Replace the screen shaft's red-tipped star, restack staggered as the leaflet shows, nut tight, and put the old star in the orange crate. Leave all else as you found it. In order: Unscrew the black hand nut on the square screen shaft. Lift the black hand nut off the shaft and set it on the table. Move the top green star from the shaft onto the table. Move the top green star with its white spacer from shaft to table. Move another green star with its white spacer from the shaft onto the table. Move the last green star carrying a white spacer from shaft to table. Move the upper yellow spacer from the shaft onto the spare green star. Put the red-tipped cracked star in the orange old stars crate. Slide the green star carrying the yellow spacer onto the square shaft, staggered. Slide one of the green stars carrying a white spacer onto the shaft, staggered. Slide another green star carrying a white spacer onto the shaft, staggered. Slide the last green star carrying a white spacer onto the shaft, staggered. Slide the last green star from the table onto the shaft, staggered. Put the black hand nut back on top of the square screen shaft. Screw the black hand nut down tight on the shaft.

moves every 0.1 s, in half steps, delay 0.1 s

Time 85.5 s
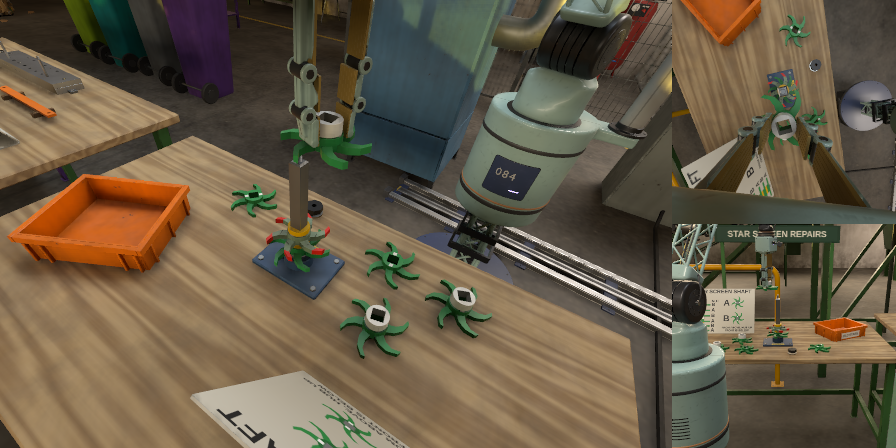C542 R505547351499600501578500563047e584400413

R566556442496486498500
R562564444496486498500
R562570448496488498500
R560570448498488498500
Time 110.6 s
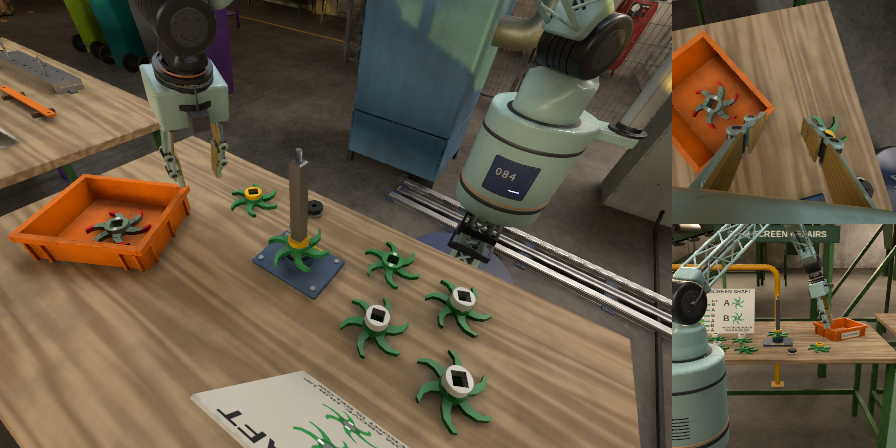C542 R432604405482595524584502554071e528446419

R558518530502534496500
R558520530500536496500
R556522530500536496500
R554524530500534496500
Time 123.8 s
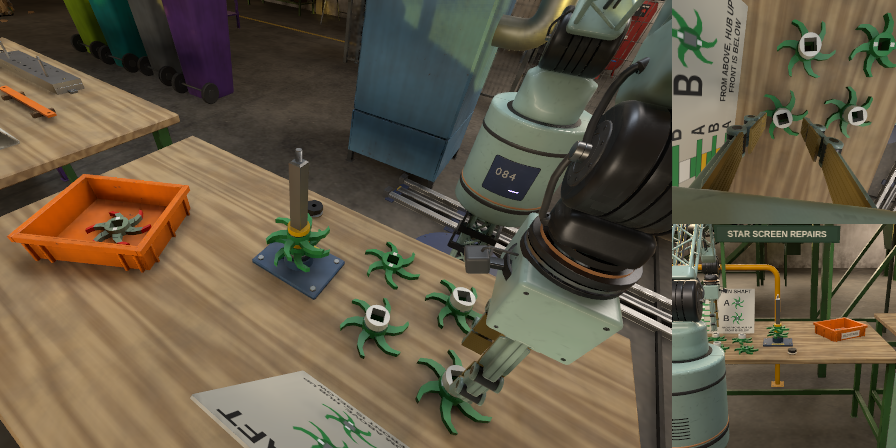C542 R560611302499600501548499588070e594431362

R500500500498500498500
hold
hold
hold
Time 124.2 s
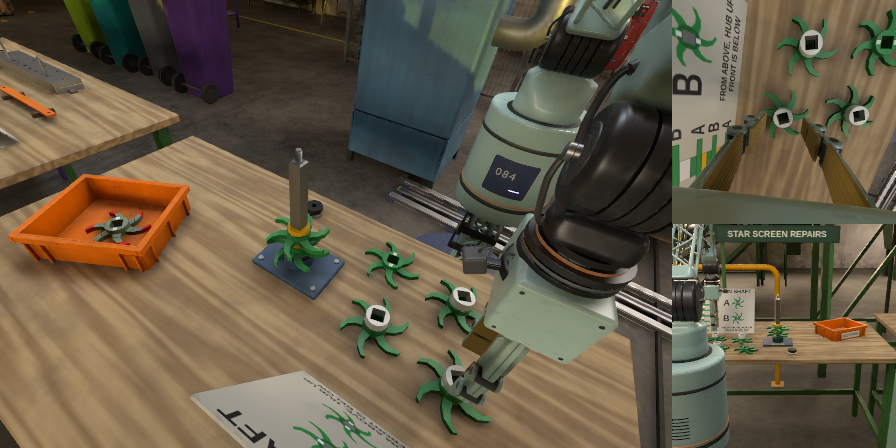C542 R560611303500600500548500588070e593431362

R498520498
R498540494
R498550494
R498544498
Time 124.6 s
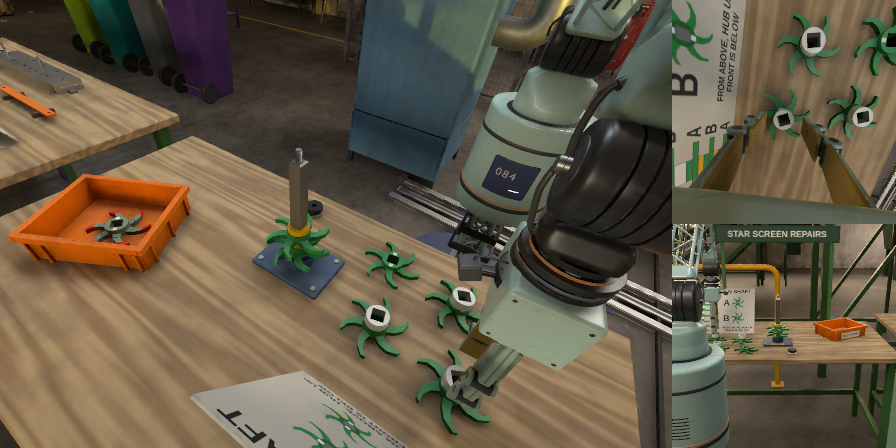C542 R560617302500600501548499588070e591436359

R498538500
R500532500
R502518500
hold
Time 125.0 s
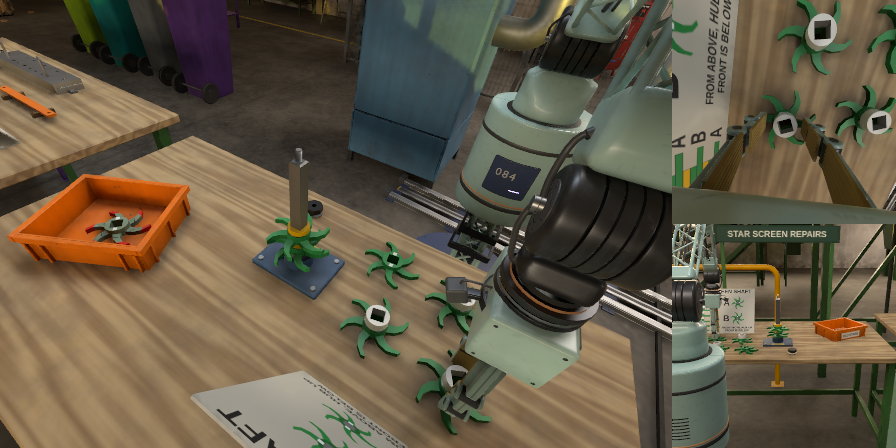C542 R560625302500600501548499588070e590441356

hold
R500500500498500500460
R500502500498500500460
R500500500500500500460
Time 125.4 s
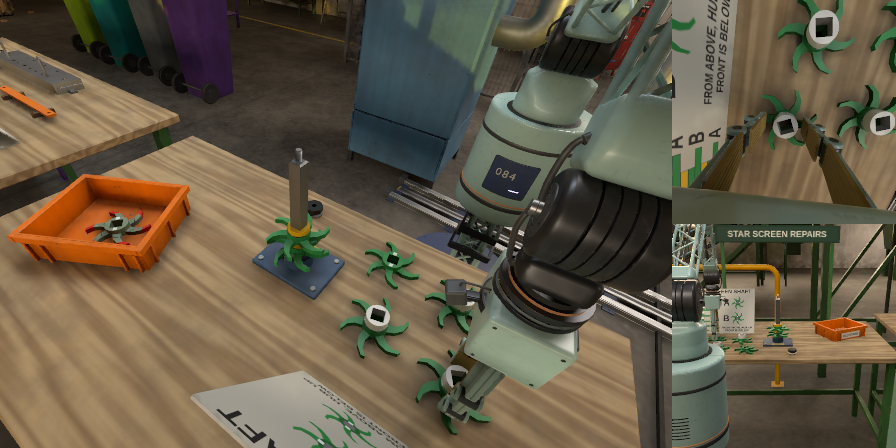C542 R560625302500600500548500588068e590440356

R500500500500500500464
hold
hold
hold
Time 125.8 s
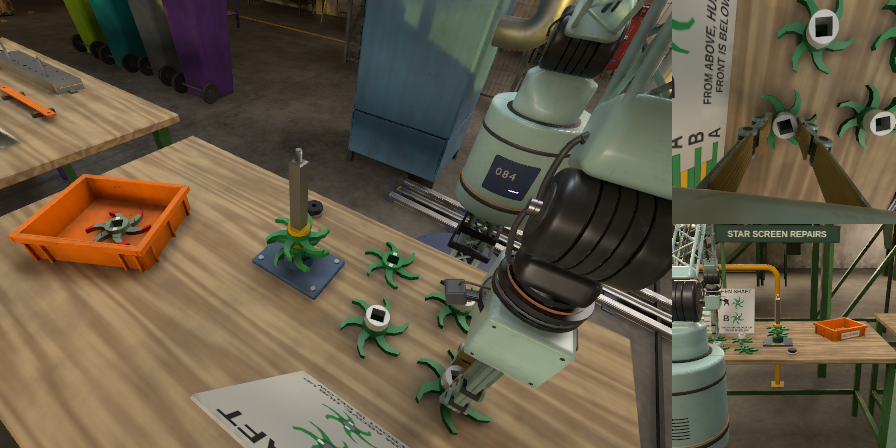C542 R560625302500600500548500588047e590440356

hold
R500474500
R498444500
R494416506500502500500
R485408513502504500500
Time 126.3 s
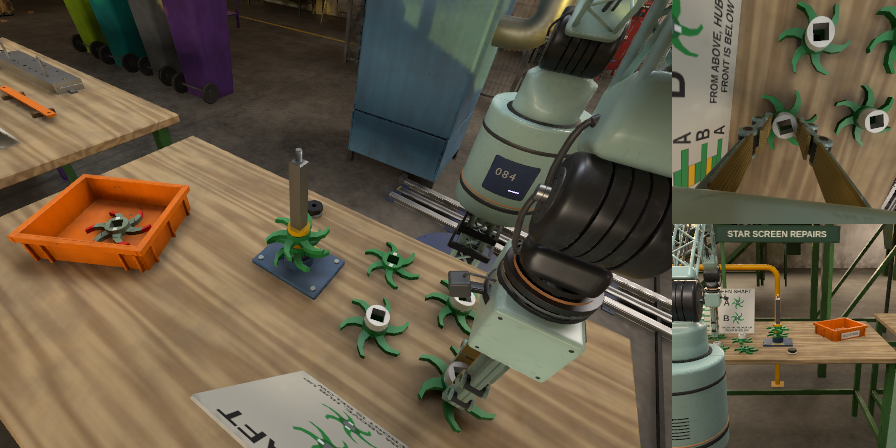C542 R560617302500600499549501587047e592433361

R468408530502506498500
R451418543502510498500
R443430550502512498500
R440430552502512500500
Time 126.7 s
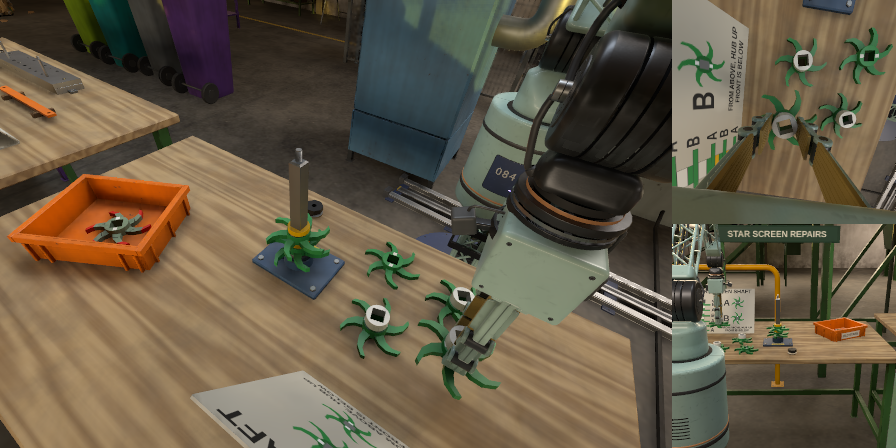C542 R552598309500600499554501584047e591421375

R440430554502512500500
R440430554504512500500
R440432554504512500500
R440432554504512500500
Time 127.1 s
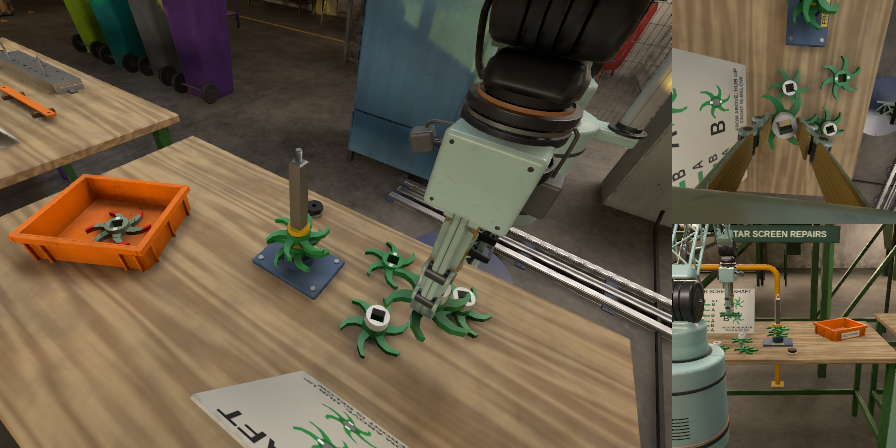C542 R539582320500600498561501579047e588412388

R438430554502512500500
R438430552502512500500
R440430554504512500500
R440432554504512500500
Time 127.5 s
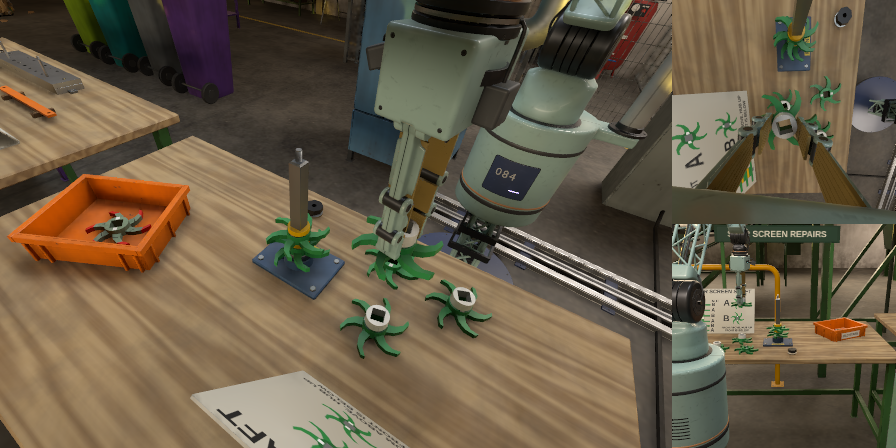C542 R526567332501600498568501573047e586405401

R440432554504512502500
R436434554502512502500
R434444558502514500500
R428456563502514500500
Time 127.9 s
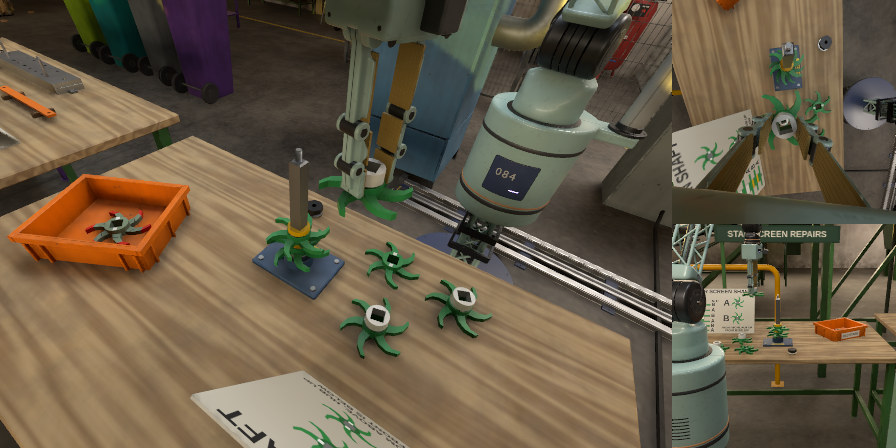C542 R512552344500600499575501566047e584401412

R425472567502512500500
R425486569502512502500
R432504560502510502500
R445514548504508502500
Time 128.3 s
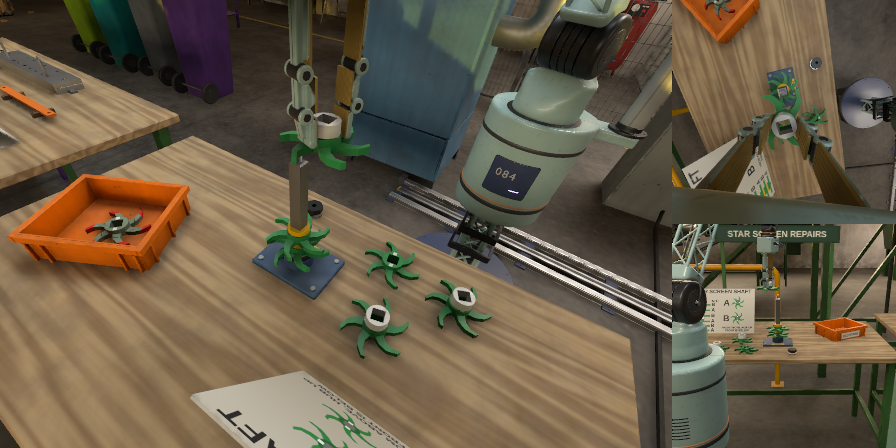C542 R496547359501600498581500559047e577402419

R466526530504506502500
R485532511
R496522502
R500506500
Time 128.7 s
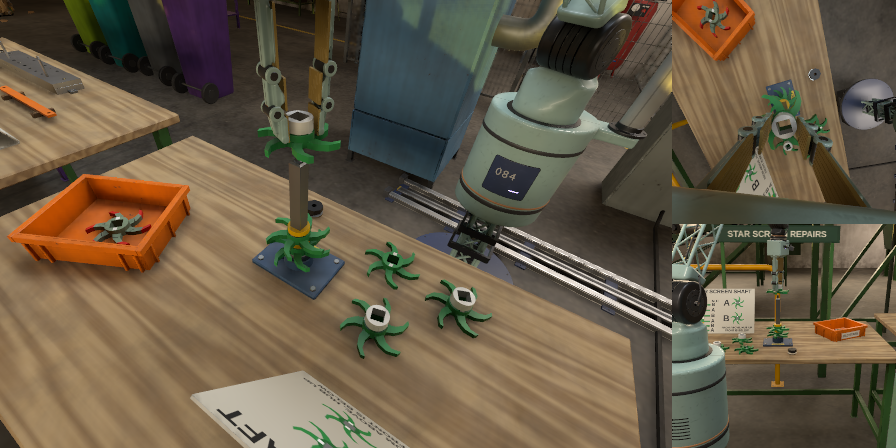C542 R490552365501600500583499556047e572404419

R502498500500500502500
hold
R502502500
R502518500
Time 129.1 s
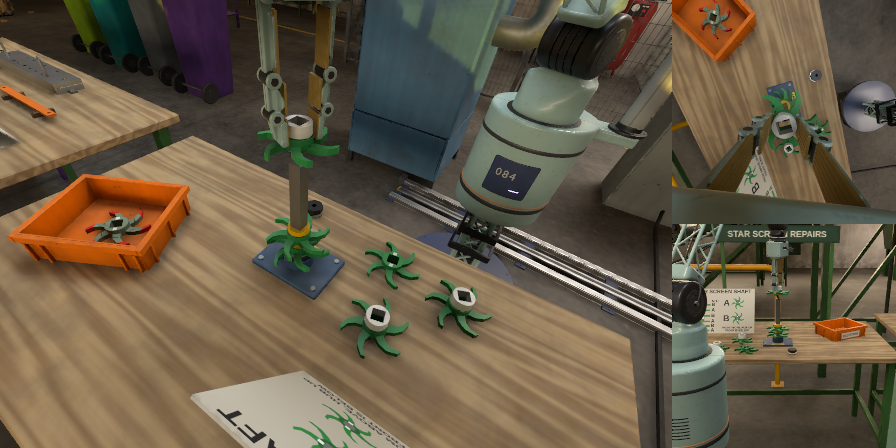C542 R490552365500600500583500556047e573404419

R502534500
R500538500
R500530500
R500524500
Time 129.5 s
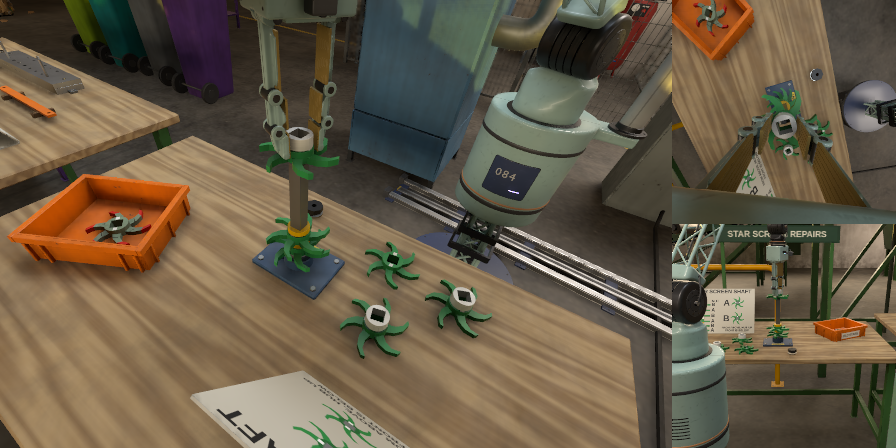C542 R490559365500600500583499556047e570407417

R500522500
R500520502
R500520500
R500520500
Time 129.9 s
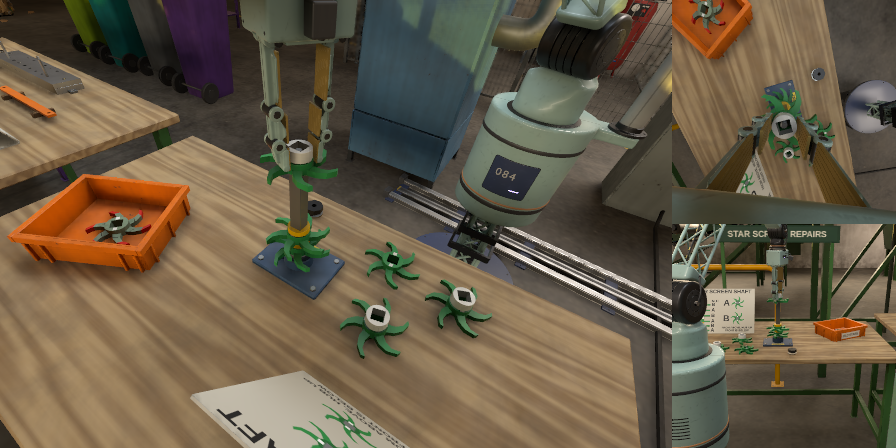C542 R490564365500600500583500556047e568408416

R500522500
R500530500
R500542500
R500556500
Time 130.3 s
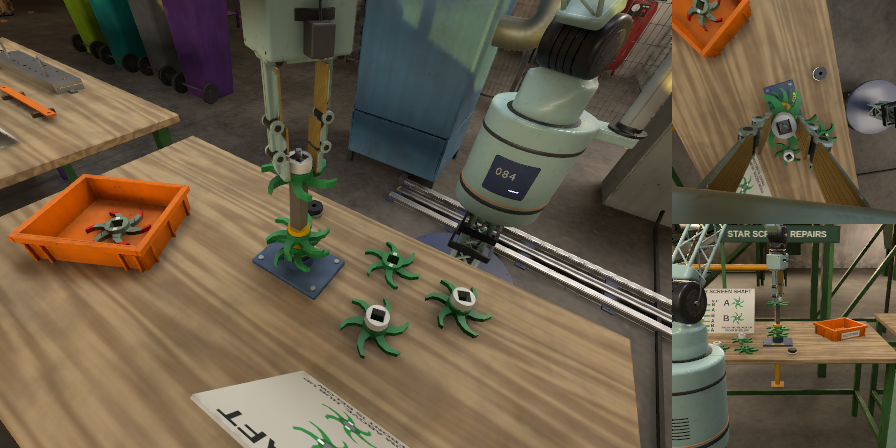C542 R490570365500600500583500556047e565411414

R500562500
R500566500
R502566500
R500562500
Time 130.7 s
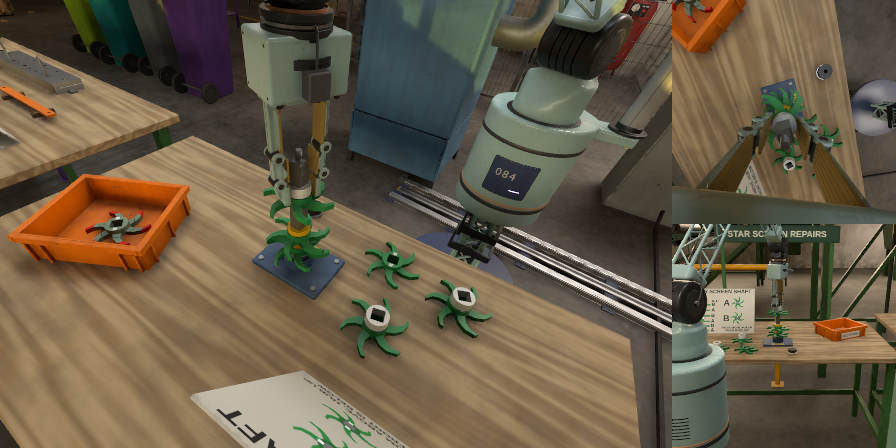C542 R490585365501600500583499556047e559418410

R500554500
R500538500
R502524500
hold
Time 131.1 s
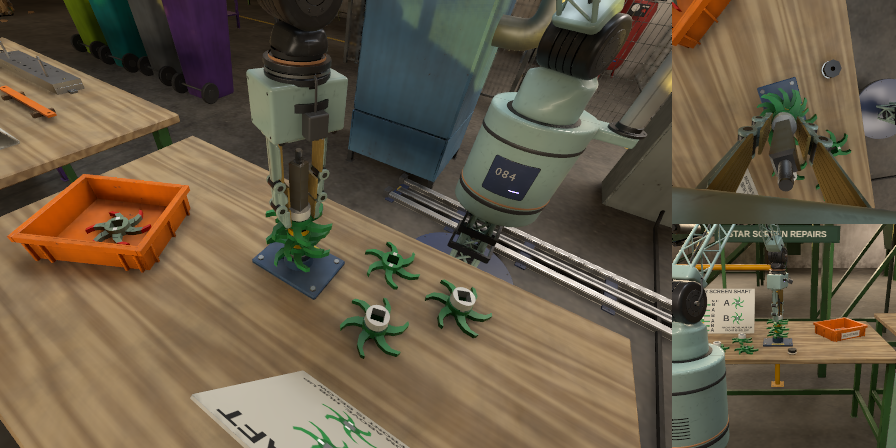C542 R490595365500600500583500556047e555423407

R500504500
hold
hold
R500500500
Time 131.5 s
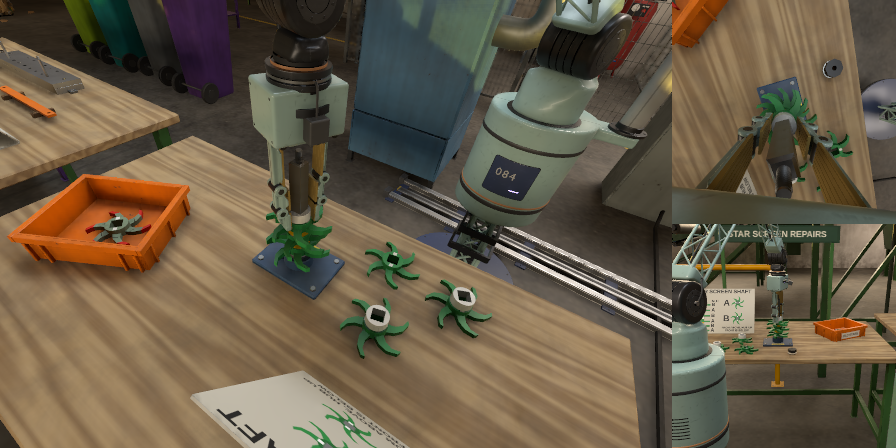C542 R490596365500600500583500556047e555423407

hold
hold
hold
R500500500500500500524
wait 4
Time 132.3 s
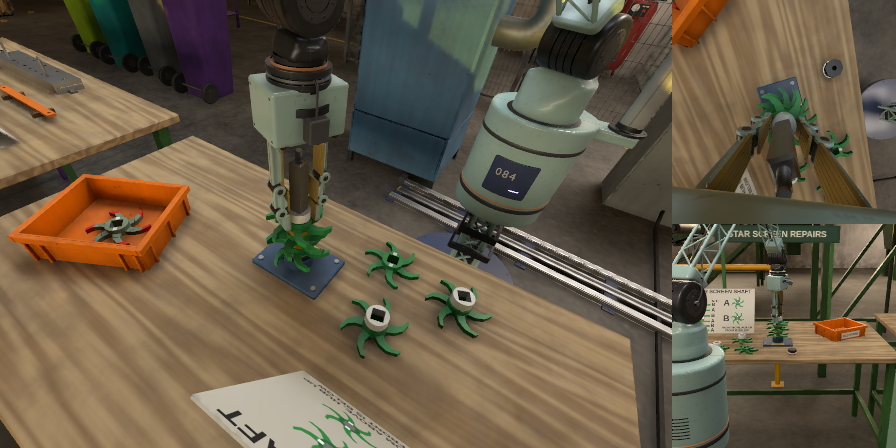C542 R490596365500600500583500556063e555423407

hold
hold
hold
R500476500
R500448500
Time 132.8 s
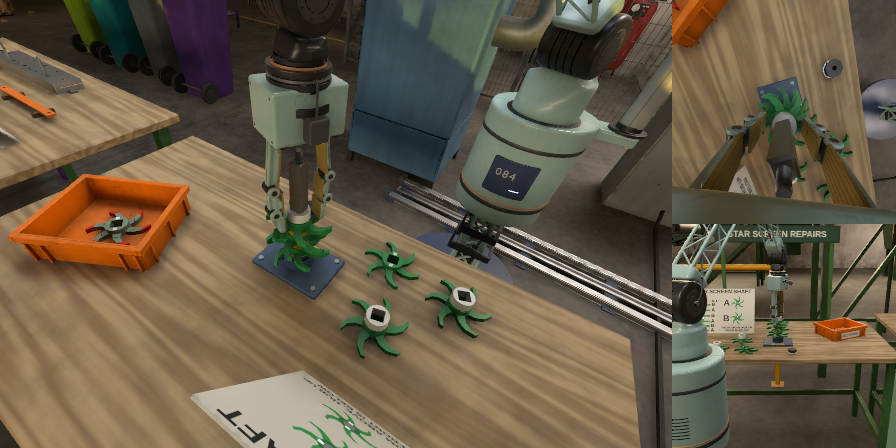C542 R490595365500600500583500556071e556422408

R500418500
R500406500
R500398500
R500398500
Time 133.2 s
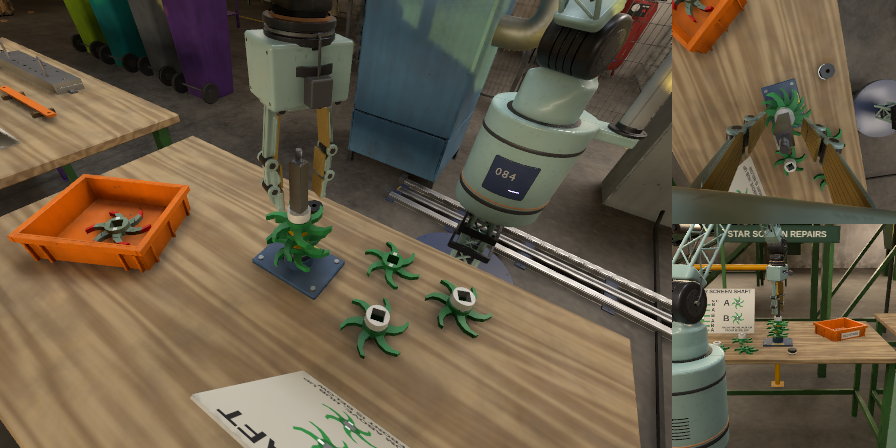C542 R490577365499600499583501556071e565412414

R500396500
R504398500
R518408495502498498500
R539424489502496498500
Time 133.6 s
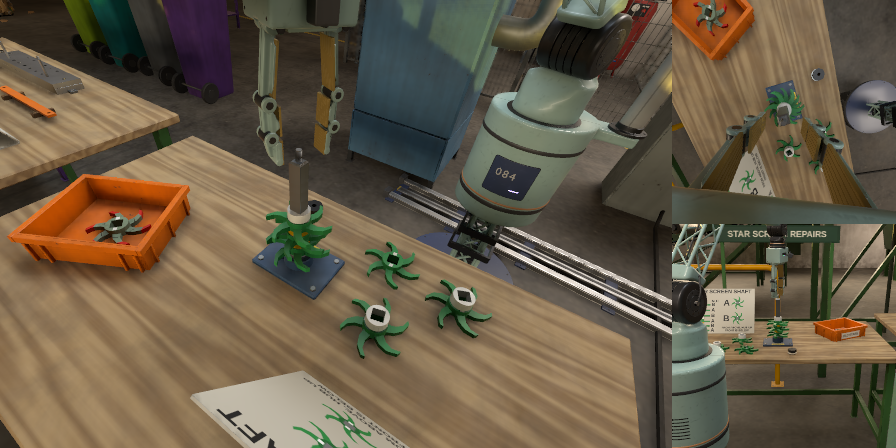C542 R491554365499600499583501556071e575403419

R567458480500492498500
R590490474500490498500
R596518470502488498500
R594530472502488498500
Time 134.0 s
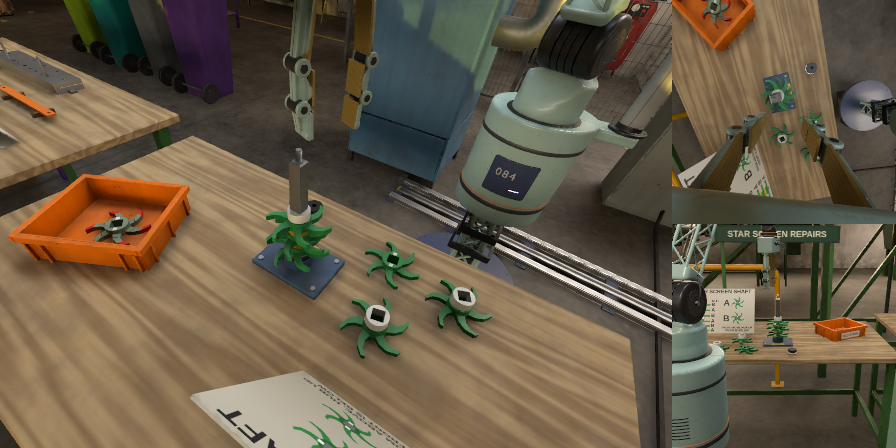C542 R507547360499600499579502561071e587396419

R588546476500488496500
R582560477500488496500
R574568479500488496500
R571572481498488498500
